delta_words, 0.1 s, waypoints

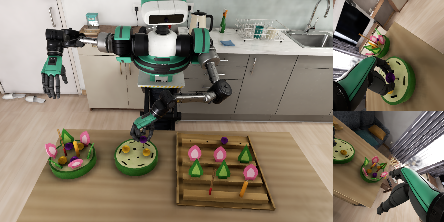R -438 538 863, 0 100 0, 2 0 -100, 96, tips 15 -12 123, 21 106 124, 4 106 125, -13 107 122, -28 104 102. L -79 715 750, 1 98 -21, 100 0 3, 28, tips 15 -24 124, 24 -66 125, 7 -68 125, -10 -41 60, -21 -41 54. Base. Camera 1630, 2 60 80, 100 -3 0

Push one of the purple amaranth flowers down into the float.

R up 1 near 1 tipaway 0 L down 5 cw 1 close 15t500495499i499503499m500501500r500500501l501500501 B501500500
